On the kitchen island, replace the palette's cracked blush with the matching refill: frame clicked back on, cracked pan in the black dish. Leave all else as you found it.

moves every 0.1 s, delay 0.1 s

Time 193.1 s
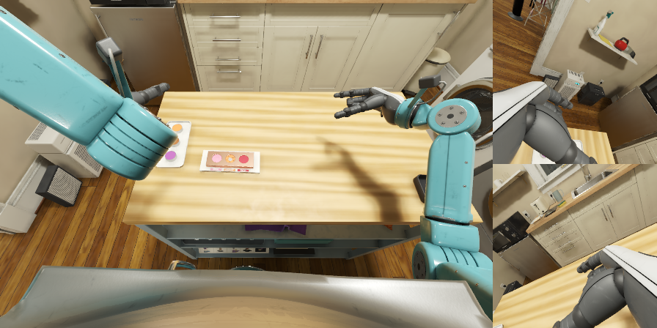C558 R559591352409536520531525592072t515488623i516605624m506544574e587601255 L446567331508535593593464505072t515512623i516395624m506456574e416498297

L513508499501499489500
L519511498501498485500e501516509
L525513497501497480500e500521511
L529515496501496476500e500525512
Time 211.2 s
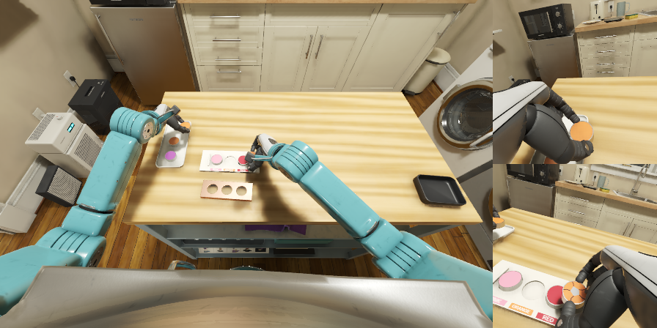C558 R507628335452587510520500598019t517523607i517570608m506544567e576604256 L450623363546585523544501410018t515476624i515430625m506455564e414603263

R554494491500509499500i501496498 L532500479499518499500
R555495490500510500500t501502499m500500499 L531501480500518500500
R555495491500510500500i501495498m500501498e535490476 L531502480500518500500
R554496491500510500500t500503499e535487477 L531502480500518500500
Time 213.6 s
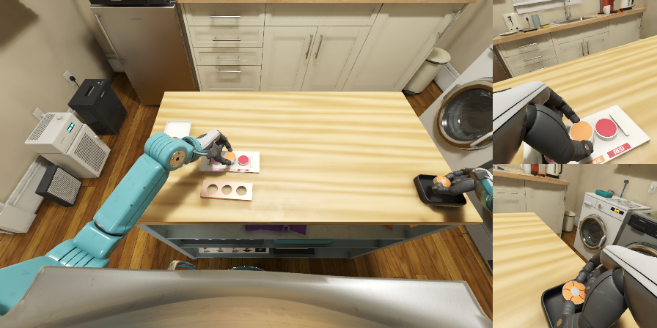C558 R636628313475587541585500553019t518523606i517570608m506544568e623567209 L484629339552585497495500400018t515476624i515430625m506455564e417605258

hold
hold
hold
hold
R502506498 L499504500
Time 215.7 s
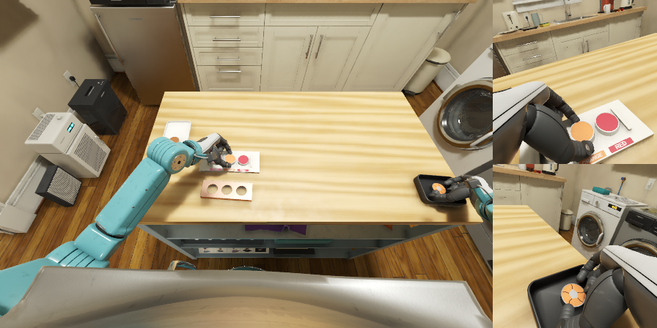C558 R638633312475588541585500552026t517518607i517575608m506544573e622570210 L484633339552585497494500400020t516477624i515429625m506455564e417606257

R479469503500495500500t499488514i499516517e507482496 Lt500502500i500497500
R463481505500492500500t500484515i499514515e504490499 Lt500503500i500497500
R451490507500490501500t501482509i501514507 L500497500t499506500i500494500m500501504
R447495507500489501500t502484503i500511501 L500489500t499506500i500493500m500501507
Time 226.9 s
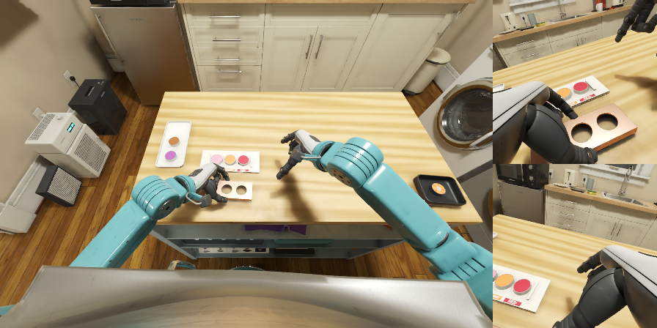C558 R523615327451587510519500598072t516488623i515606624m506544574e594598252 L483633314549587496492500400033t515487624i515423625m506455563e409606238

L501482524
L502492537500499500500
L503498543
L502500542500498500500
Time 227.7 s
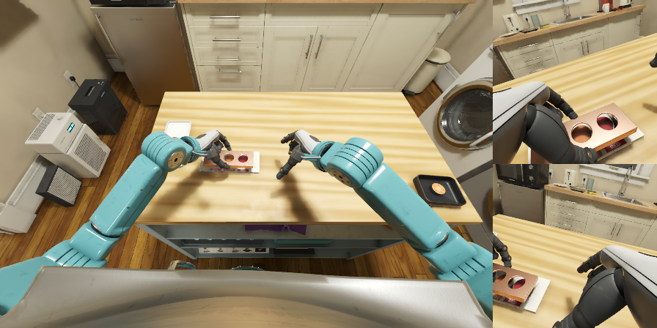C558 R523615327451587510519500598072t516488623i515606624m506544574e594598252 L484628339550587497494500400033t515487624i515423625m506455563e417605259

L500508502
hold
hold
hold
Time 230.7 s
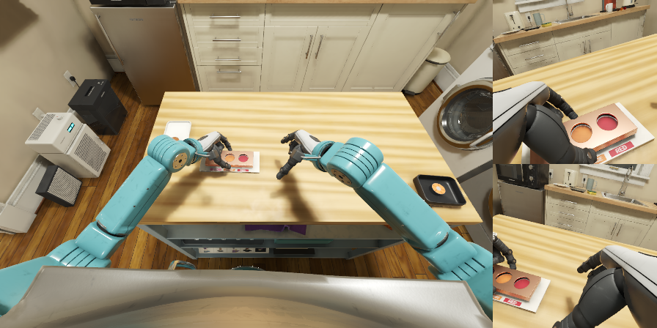C558 R523615327451587509519500598072t516488623i515606624m506544574e594598252 L484632340551586498496500400033t514487624i515423625m506455563e417606257

L500503500
L500502500
hold
hold
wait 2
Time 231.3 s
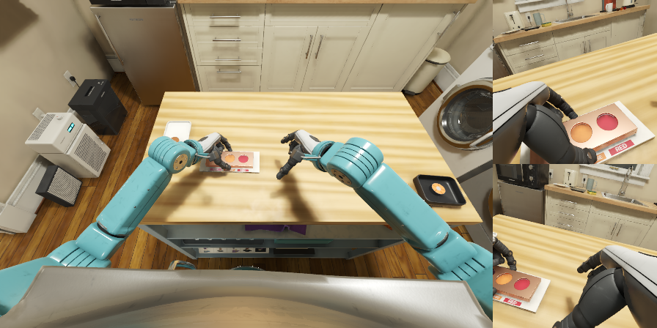C558 R523615327451587509519500598072t516488623i515606624m506544574e594598252 L484633340551586498496500400033t514487624i515423625m506455563e417606257

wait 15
L500503500
L500506500
L500508500
L500509500
hold
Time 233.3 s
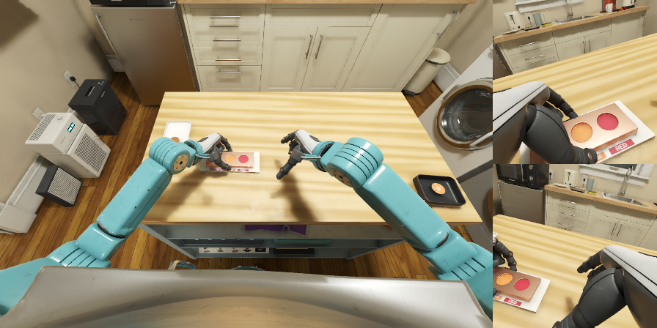C558 R523615327451587510519500598072t516488623i515606624m506544574e594598253 L484634340552586498496500400033t515488624i515423625m506455563e417606257

R500501501
L500505499
L500501499
L501498499
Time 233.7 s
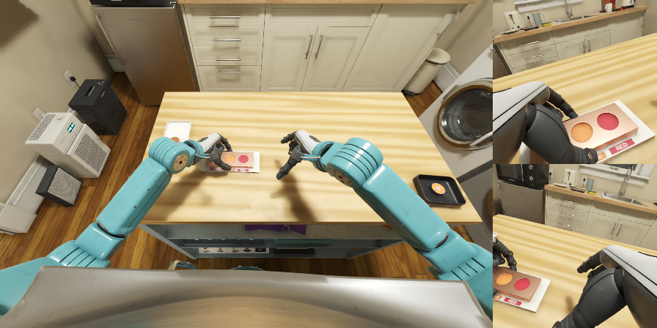C558 R523615327451587509519500598072t516488623i515606624m506544574e594598252 L484634340551586498496500400033t515488624i515423625m506455563e417606257

L501495499
L500495500
L500496501
hold
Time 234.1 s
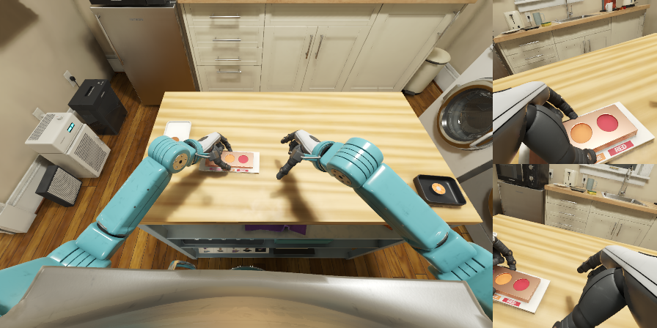C558 R523615327451587509519500598072t516488623i515606624m506544574e594598252 L484633340551586498496500400033t514488624i515423625m506455563e417606257

hold
hold
hold
L500499500t502483498
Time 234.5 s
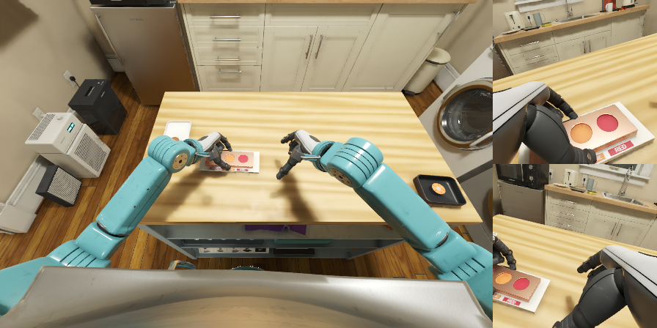C558 R523615327451587509519500598072t516488623i515606624m506544574e594598252 L484632340551586498496500400033t514488624i515423625m506455563e417606257

hold
hold
hold
hold
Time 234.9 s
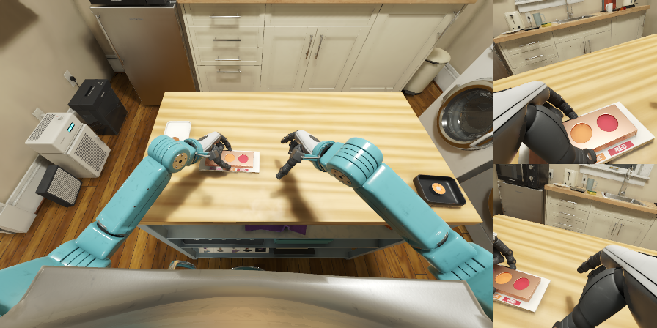C558 R523615327451587509519500598072t516488623i515606624m506544574e594598252 L484632340551586498496500400033t514488624i515423625m506455563e417606257

hold
hold
hold
hold
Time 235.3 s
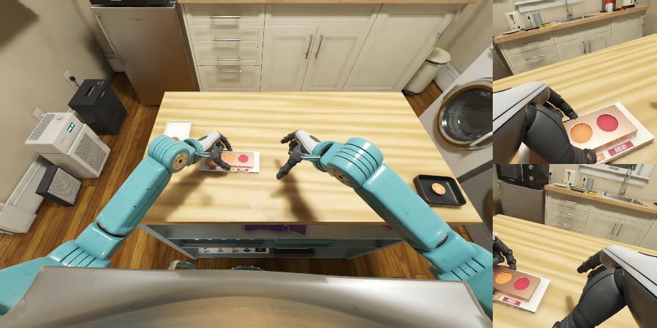C558 R523615327451587509519500598072t516488623i515606624m506544574e594598252 L484632340551586498496500400033t514488624i515423625m506455563e417606257

hold
hold
Lt503482498
hold
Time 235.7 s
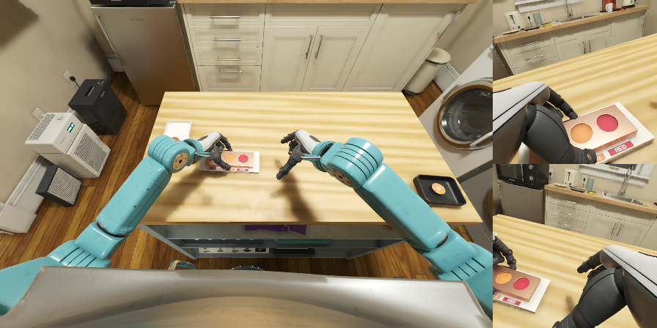C558 R523615327451587509519500598072t516488623i515606624m506544574e594598252 L484632340551586498496500400033t514488624i515423625m506455563e417606257

hold
hold
hold
hold
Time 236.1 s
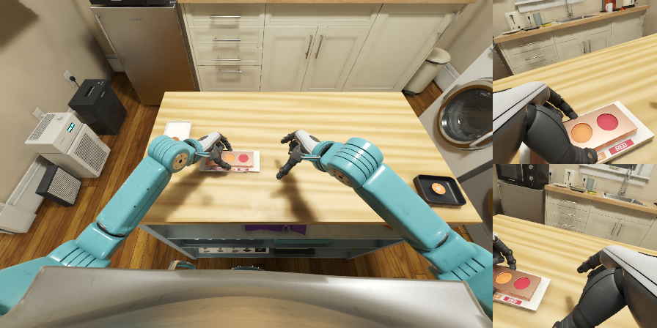C558 R523615327451587509519500598072t516488623i515606624m506544574e594598252 L484632340551586498496500400033t515487624i515423625m506455563e417606257

hold
hold
hold
hold
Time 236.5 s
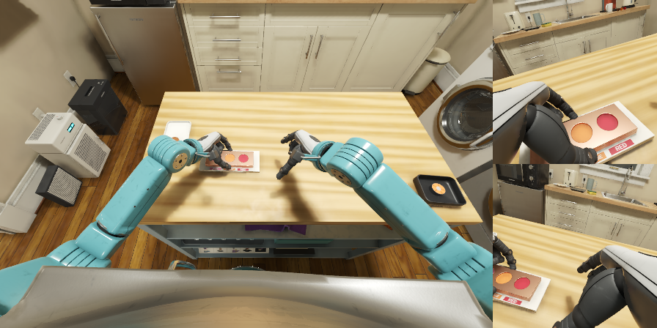C558 R523615327451587509519500598072t516488623i515606624m506544574e594598252 L484632340551586498496500400033t515487624i515423625m506455563e417606257

Lt501483498
hold
hold
hold
hold
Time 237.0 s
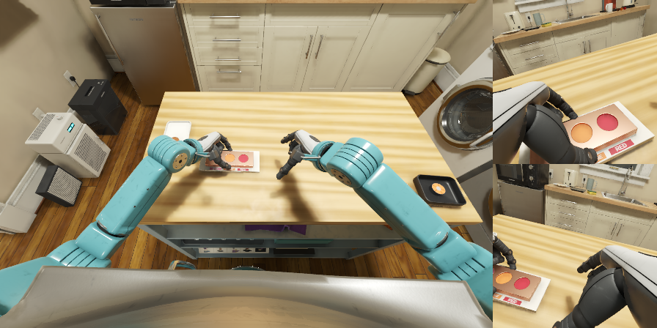C558 R523615327451587509519500598072t516488623i515606624m506544574e594598252 L484632340551586498496500400033t515487624i515423625m506455563e417606257

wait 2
L500501500
L500503500
L500504500
L500503500t500487499i501512498
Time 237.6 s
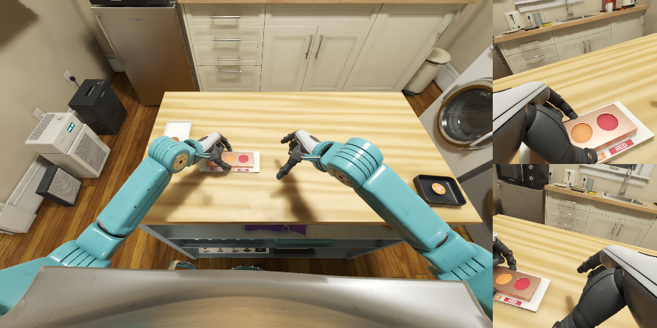C558 R523615327451587509519500598072t516488623i515606624m506544574e594598252 L484633340551586498496500400033t515488624i515423625m506455563e417606257

Lt500496500i500504500
Lt500501500i500499500
Lt500501500i500499500
Lt500502500i500498500
Lt500502500i500498500
Lt500505500i500493500m500500502
Lt500505500i500492500m500501506
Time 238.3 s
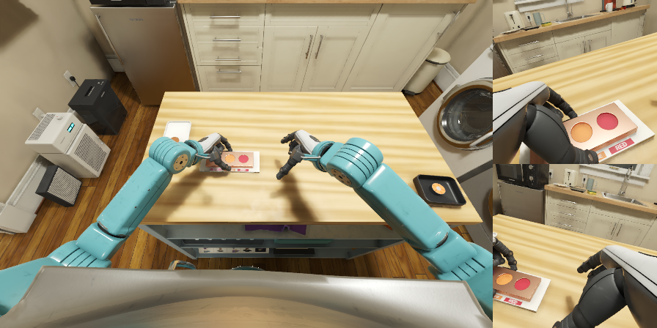C558 R523615327451587509519500598072t516488623i515606624m506544574e594598252 L484634340551586498496500400039t515491624i515419625m506455563e418606257

Li501492500
Lt500499500i501497500m500500506
L500499500i501500500m500500506
L500492500t500498500i500502500
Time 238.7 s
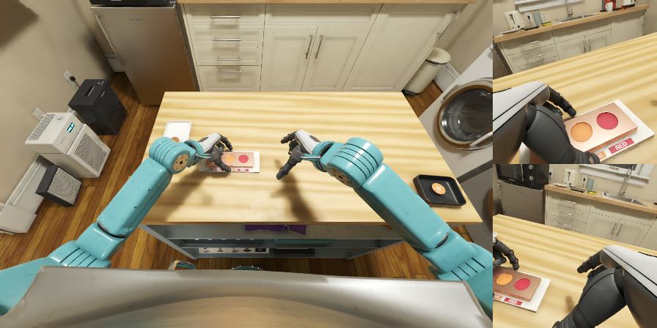C558 R523615327451587509519500598072t516488623i515606624m506544574e594598252 L484634340551586498496500400044t515493624i515412625m506456571e418606257

L499483499t500503500i500498500m500500503
L493476498500499500500t500509500i500492500
L484474495500498500500t500514500i500488500m500500501
L471475491500497500500t500516499i500485498
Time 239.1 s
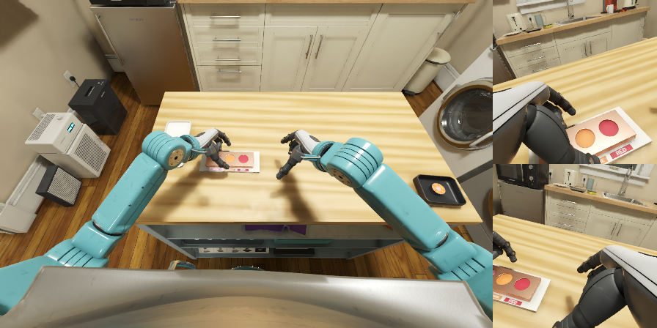C558 R523615327451587509519500598072t516488623i515606624m506544574e594598252 L481625339551586499498500400055t515501624i515405625m506456574e415605258

L460478487500496500500i500489498
L453480485499496501500t500506499
L452481484499496501500
L456481485500496501500
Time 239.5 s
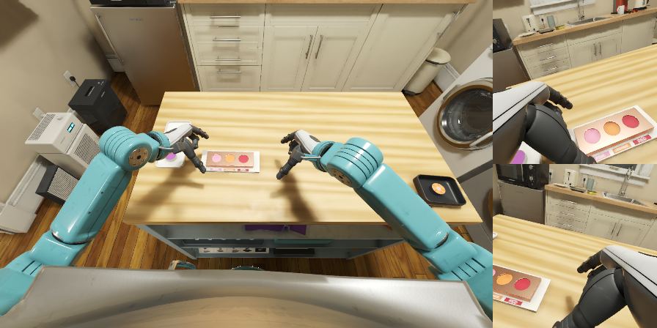C558 R523615327451587509519500598072t516488623i515606624m506544574e594598252 L463616333550586502504500400071t515512623i515394623m506456574e401601251

L461483487500496500500
L470487491500497500500
L480492494500498500500
L490496497
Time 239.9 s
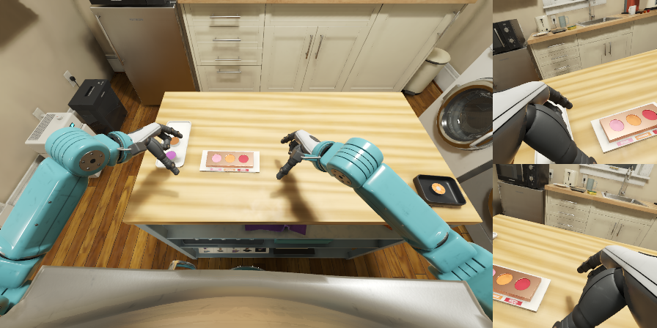C558 R523615327451587509519500598072t516488623i515606624m506544574e594598252 L450610329550586505508500400071t515512623i515394623m506456574e392596244

hold
hold
hold
hold
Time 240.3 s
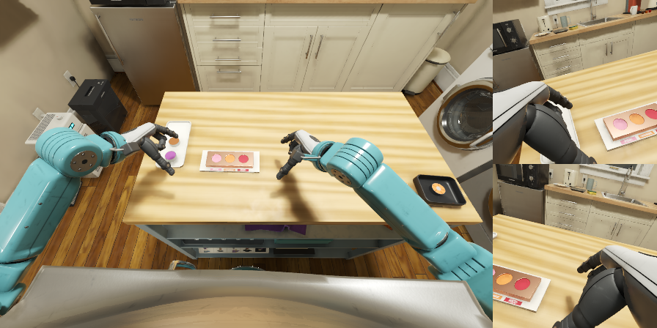C558 R523615327451587509519500598072t516488623i515606624m506544574e594598252 L449610329550586504508500400071t515512623i515394623m506456574e391596244

hold
hold
hold
hold
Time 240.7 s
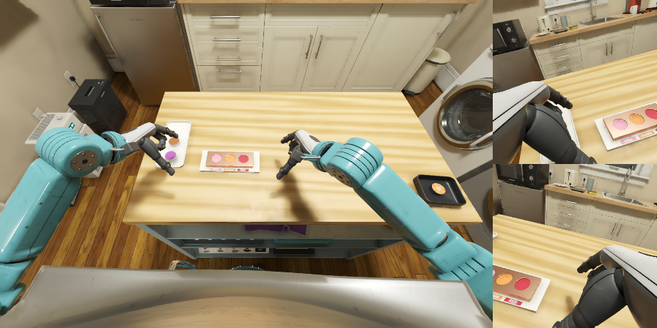C558 R523615327451587509519500598072t516488623i515606624m506544574e594598252 L449610329550586504508500400071t515512623i515394623m506456574e392596244

hold
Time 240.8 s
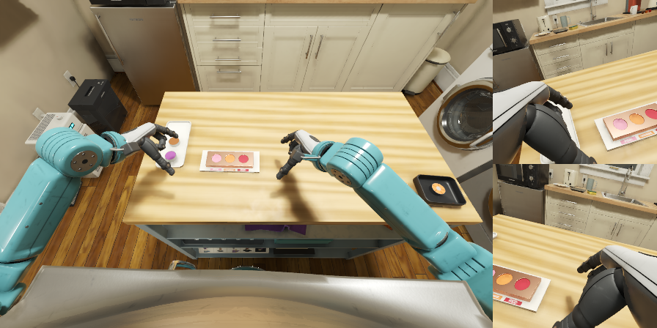C558 R523615327451587509519500598072t516488623i515606624m506544574e594598252 L449610329550586504508500400071t515512623i515394623m506456574e392596244

hold
hold
hold
hold
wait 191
done
